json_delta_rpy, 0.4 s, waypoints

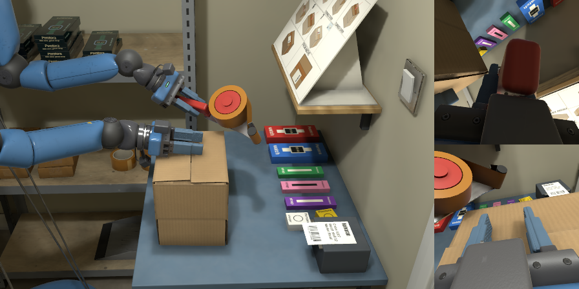R 575 33 214, 99 -1 -14, -2 -100 0, 50. L 576 189 236, 82 -9 -57, 48 66 58, 26. Base. Camera 569 -975 834, 5 85 -53, 100 -5 1

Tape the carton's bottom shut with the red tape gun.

{"right": {"position": {"x": -0.8, "y": -2.1, "z": -7.0}, "rotation": {"roll": 0.0, "pitch": 1.1, "yaw": -0.2}, "grip": 0.53}, "left": {"position": {"x": 11.5, "y": -115.7, "z": 65.4}, "rotation": {"roll": 23.1, "pitch": -1.0, "yaw": -21.8}, "grip": 0.00}, "base": {"forward": 0.1, "left": -0.1, "turn_left": 0.0}}
